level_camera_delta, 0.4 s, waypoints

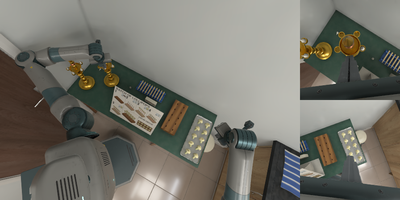R 439 738 71, 23 96 14, 53 0 -85, 0. L -258 898 578, -6 97 25, 98 0 22, 2. Base. Camera 1227, 8 94 34, 100 -9 0

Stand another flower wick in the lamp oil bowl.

R500500500 L499530499500500500498 B500500500
